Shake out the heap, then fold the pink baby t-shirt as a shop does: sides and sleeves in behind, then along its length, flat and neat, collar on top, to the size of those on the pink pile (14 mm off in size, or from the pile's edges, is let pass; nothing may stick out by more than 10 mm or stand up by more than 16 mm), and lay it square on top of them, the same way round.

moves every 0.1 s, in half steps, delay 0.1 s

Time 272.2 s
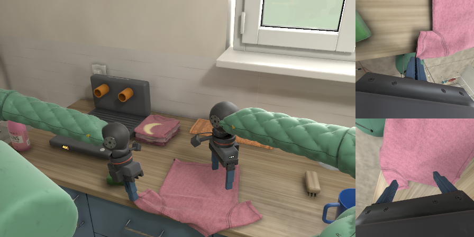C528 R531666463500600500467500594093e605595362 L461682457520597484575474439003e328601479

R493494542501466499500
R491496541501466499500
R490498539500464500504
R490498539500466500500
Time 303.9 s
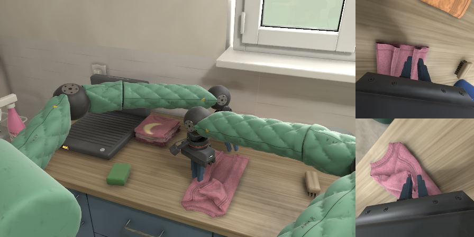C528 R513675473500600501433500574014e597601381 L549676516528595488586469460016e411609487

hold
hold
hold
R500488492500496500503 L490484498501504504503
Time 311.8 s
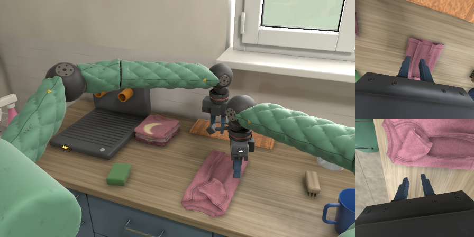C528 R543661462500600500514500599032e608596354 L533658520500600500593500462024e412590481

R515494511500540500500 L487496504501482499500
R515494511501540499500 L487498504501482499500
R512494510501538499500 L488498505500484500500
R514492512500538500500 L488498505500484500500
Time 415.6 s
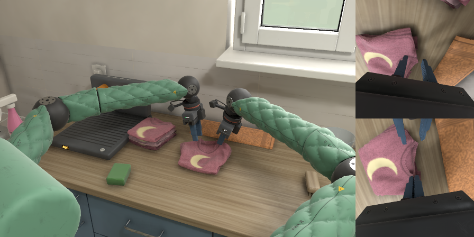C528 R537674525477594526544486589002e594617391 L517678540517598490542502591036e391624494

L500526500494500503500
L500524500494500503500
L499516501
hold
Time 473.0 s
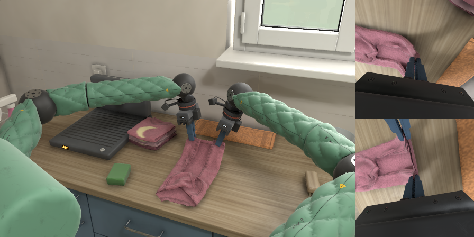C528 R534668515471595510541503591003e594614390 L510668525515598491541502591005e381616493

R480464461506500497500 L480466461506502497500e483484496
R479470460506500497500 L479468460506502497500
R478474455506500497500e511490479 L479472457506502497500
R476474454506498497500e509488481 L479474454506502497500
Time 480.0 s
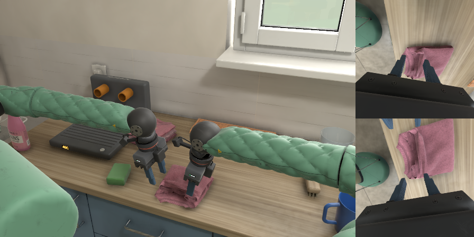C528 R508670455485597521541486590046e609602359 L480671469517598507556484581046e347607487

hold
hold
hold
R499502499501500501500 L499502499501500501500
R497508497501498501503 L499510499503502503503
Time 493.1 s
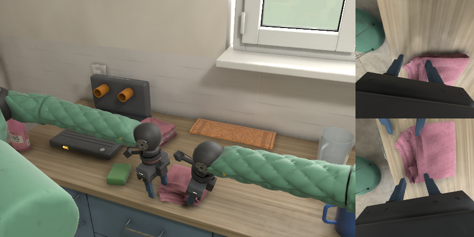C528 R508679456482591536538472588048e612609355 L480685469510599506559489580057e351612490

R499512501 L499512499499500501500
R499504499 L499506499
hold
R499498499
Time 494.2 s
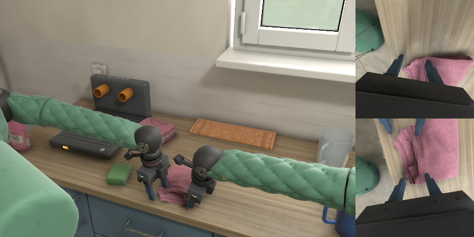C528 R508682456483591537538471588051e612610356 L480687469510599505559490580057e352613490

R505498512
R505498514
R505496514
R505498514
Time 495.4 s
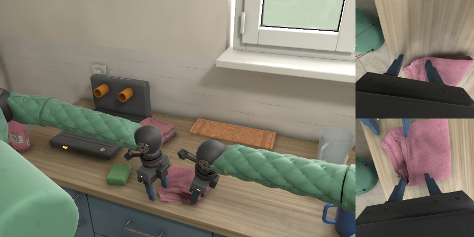C528 R511682463483591537538472588051e612611358 L480687469510599505559490580057e352613490

R493498487
R489496480
R488496475499500501505
R487496471496500501500
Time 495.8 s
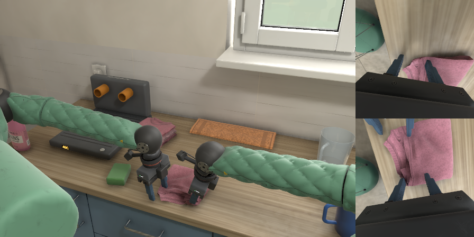C528 R510682461483591537538471588051e612610357 L480687469510599505559490580057e352613490

R487496471496500501507
R488496478496500501500
R491496484
hold
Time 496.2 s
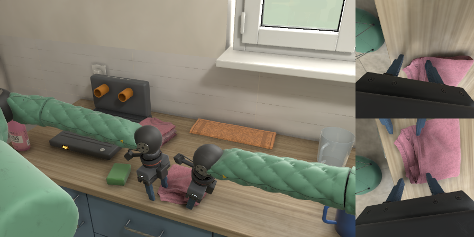C528 R508681455482592534538474589058e612610356 L480687469510599505559490580057e352613490

hold
hold
R499500499496500501500
R499504501491500505503
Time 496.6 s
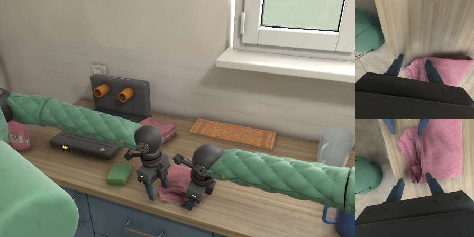C528 R507681455482592534538475589058e612610356 L480687469510599505559490580057e352613490

R500508503487500507500
R500512503483500508500e496506517
R500514500486500505500e495508518
R500512500490500504500
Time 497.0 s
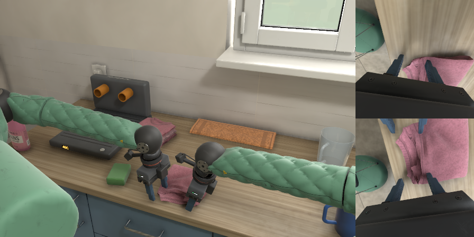C528 R508683455477594525539485591061e612611357 L480687469510599505559490580057e352613490

R499510499494500503500 L497502497
R497508497496500501500
hold
R497500500
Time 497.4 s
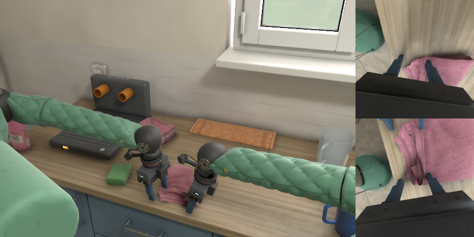C528 R508686455476595520539491592061e612613359 L480687469510599505559490580057e352613490

hold
hold
R500500503501500501493 L500502500500500500494
R501500504503500500481 L501502504501500499484
R502500509506500497500 L504502507504500499500
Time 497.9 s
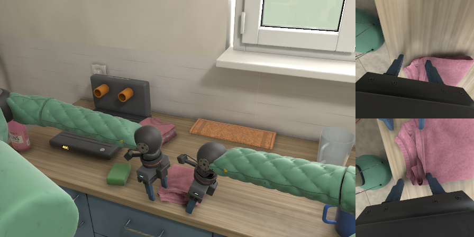C528 R508686455475595520539491592060e612613359 L480687469510599506559489580057e352613490

R504500510506500497477 L505502509506500497478
R504500510506500497500 L505502506506500497500
R502500509507500496495 L504504504506500497495
R501500507507502496500 L503502506506500497500
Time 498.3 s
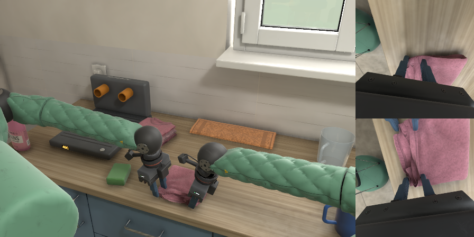C528 R509686457477594524539486591032e612613359 L481687471512599510559485580033e352613490

R501500504 L501502504504500499500
R500500503501500499500 L501504501503500500500
hold
hold
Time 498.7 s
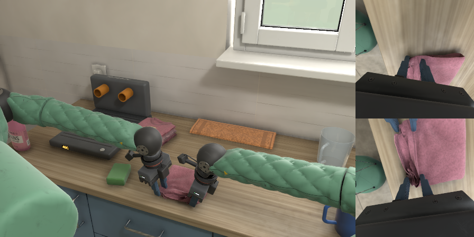C528 R509686459479594527539482590028e612613359 L482687472514598513558482579028e353613490

hold
R499500501501500499497 L499502501500500500497
R500500503501500499490 L500502503501500499490
R500500503501500499500
R501498504503500500493 L503502503503500500500e513498502
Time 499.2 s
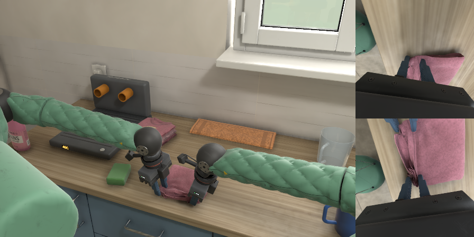C528 R509686459479594528539481590019e612613359 L482687472514598514558480579020e352613490

R501498504504500499500 L503502503503500500493
R501500504503500497493 L503502503503500500490
R500500506501500499500 L501502504503500500493
R500498506 L501502504500500500495
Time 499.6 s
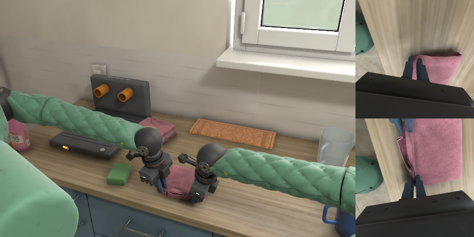C528 R510686460480593530539479590008e612613359 L483686473515598516558478578008e353612490

R501500504 L501502504500500500500
R500500503501500499500
hold
L500502500
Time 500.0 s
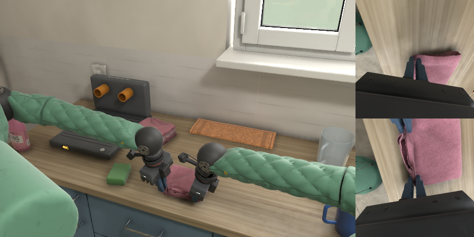C528 R510686461480593531539479590008e612613359 L483686474515598516558478578007e353612490

hold
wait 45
R500494500 L499496499
R501486501 L500490500
R501478501501498499500 L500480503501502501500
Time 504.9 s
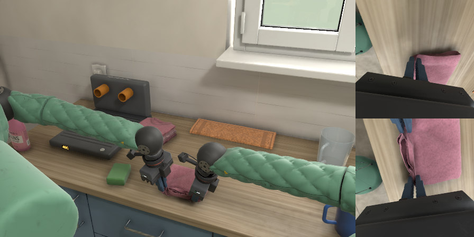C528 R510685461480593531539479590008e612613359 L483686474515598516558478578007e353612490

R500472503e496488504 L500472503501504501500
R500468503501498499500 L500468500
R500468503500498500500 L499468501
R500470503500498500500 L501470504500502500500
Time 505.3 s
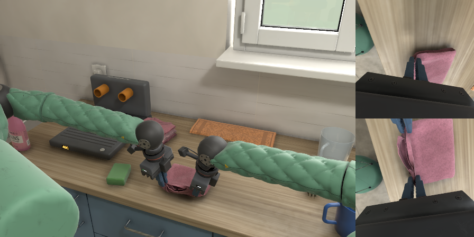C528 R511680462480593531537478590007e611610358 L484681475515598516560478577006e353609489

R501468504 L503470506
R503468506500498497500 L503470506
R503470506 L500470506501502499500
R501476504 L500476506
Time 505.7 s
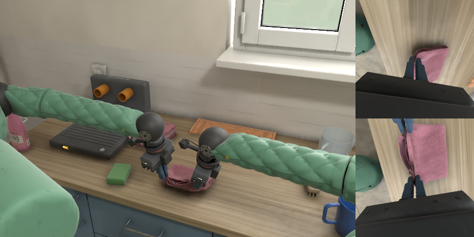C528 R512674463480593531536478591007e611608358 L485675476515598516560478577006e353607489

R500484503 L500482503
R500490503 L500488500
hold
hold
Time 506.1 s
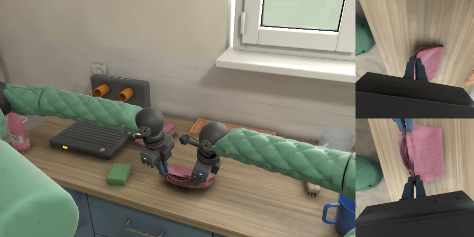C528 R512671464481593530536478591007e610607358 L485672477515598516561478576006e353606488

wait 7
L497498500500500500490
hold
L499498499
hold
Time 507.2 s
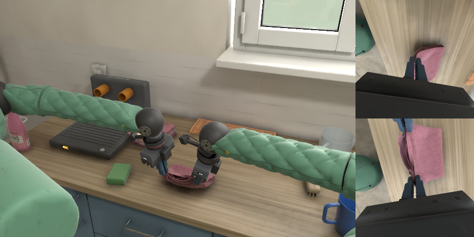C528 R512671464481593531536478591007e610607358 L485672477515598516561478576005e352606488

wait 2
R499496499 L499496499
R500488503 L500488503e508496500
R501478507499500501500 L501478507499500501500
R502468511e494494511 L504468513
R506462516499498501500e491490511 L505462517496498501500
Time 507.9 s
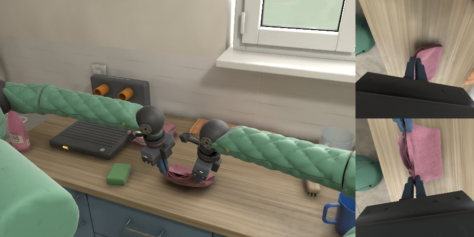C528 R512669465480593530536478591007e610606358 L485670478515598516561478576005e353604488

R508458520497500500500 L508458520
R508458523496500501500 L508458523496498501500
R506460524496500501500 L508462523497498503500
R506462524496500501500 L506462524496498501500
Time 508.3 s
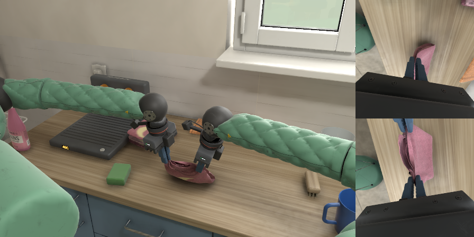C528 R514661470479594528536481591007e609603359 L487662482514598513560481578005e354602487

R506462527496500501500 L506462527496496501500
R506462530497500503500 L505462528496496501500
R503464530497500503500 L505464528496498501500
R503464530496500501500e482490533 L503464530496498501500
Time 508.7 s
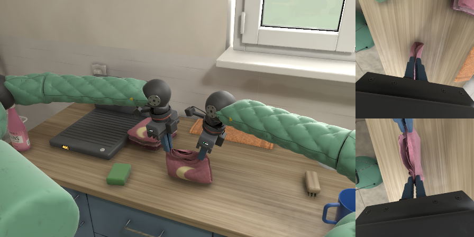C528 R516654476478594525536484592007e607601363 L489655488512599510559485579005e356600487

R500466530496500501500e480488535 L500466530496498501500
R498468527496502501500 L496468528497498503500
R493470525 L493470528497498503500
R489470526499502501500 L492470529497500503500
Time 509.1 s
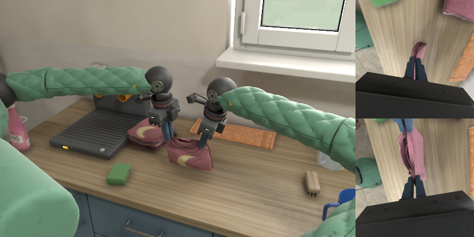C528 R516647482476595522537488592007e603598368 L489648495511599507558488581005e357598487

R483472529499502501500 L486472529497500503500
R480474529497504500500 L482474530
R475476529497504500500 L476474533499500501500e496498498
R470476530499502501500 L470474533497500503500
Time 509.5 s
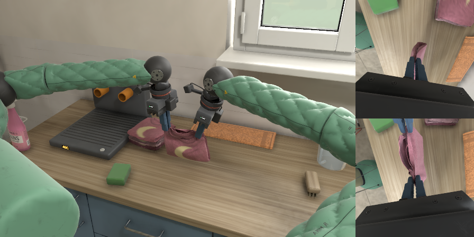C528 R514642488476595520538490592007e599595374 L487643502509599505558491581005e356598486

R468476530499502501500 L469476531
R466478528497504503500 L468478533499498501500
R469482523e469494540 L472484526499500501500
R478488515 L479488519499500501500
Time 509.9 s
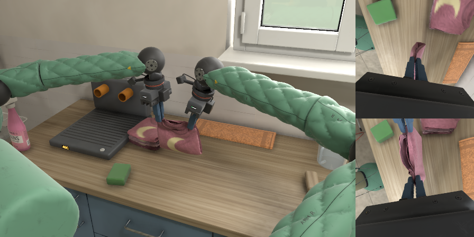C528 R507637495475595519540492591007e593593381 L480638509508600503558493581005e352597485

R488490505 L490492507
R497494500 L497492500
hold
hold
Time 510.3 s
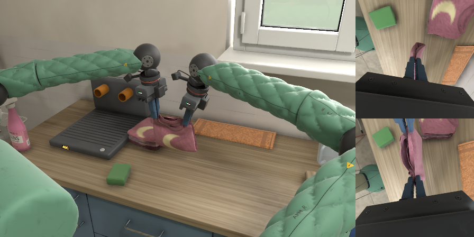C528 R504636498475595519541493591007e590591384 L477637512508600502558494581005e350597485

L500498497
hold
hold
R503496497 L502496496
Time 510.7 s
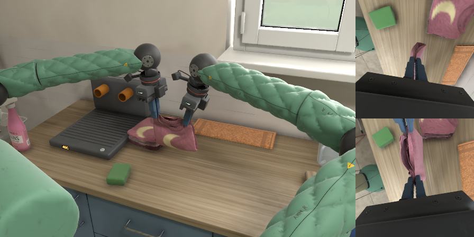C528 R504636498475595519541493591007e590591384 L478637512507600502558494581005e350597485

hold
hold
hold
hold
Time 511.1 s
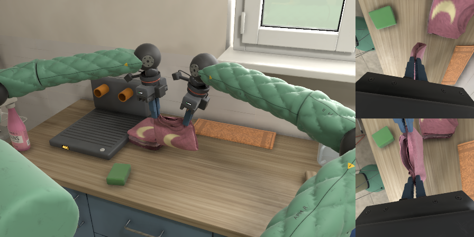C528 R504636498475595519541493591007e590591384 L478637512507600502558494581005e350597485

hold
hold
hold
hold
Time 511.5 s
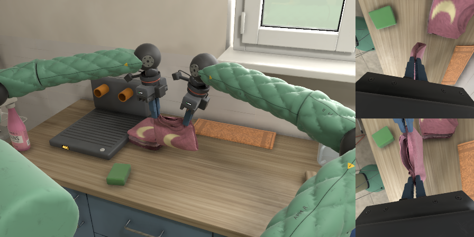C528 R504636498475595519541493591007e591591384 L478637512507600502558494581005e350597485

hold
hold
R490498501499502501500 L490498501
R480498505 L480498505500502503500
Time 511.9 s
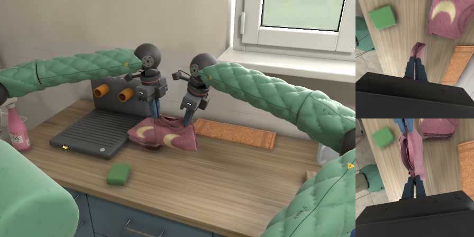C528 R504636498475595519541493591007e590591384 L478637512507600502558494581005e350597485

R467498511 L467496511499504501500
R460496515500502500500 L460496518499504501500
R455496517499504501500 L455496519500504500500
R455496517500504503500 L457498518500504503500
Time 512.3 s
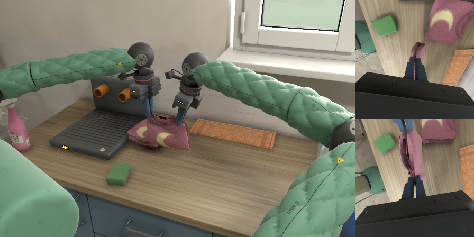C528 R497636501475595518543494590007e587591388 L471637515507600502560495580005e346598484

R457498515e467500538 L460496518500504503500
R460498515500504500500 L462496518500504503500
R461498514499504501500 L460496518499504501500e485506498
R457498515500504503500 L460498518499504501500e482510498
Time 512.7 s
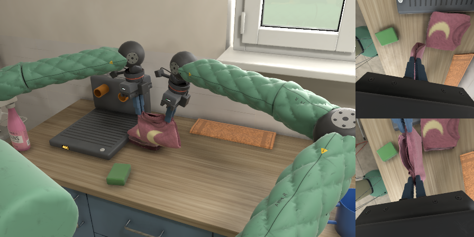C528 R488636505474595518545495589007e581589394 L462637520505600501562496578005e340600483

R460496515 L461496520499506501500e486512499
R460496515501502501500 L462498518
R460498515500504503500 L462496518500504503500
R461498514 L462498521500504503500
